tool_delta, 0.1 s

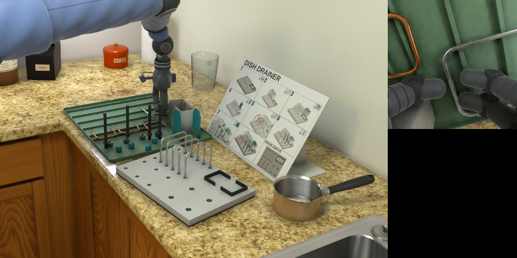R -86 814 1857, 0 100 0, -19 0 98, 15, tips 0 -19 158, 15 18 160, -15 18 160. Base. Camera 839, 2 43 90, 100 -4 0

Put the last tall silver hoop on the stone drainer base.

R500500508500500500501t500500500i500500500m500500500 B500500500
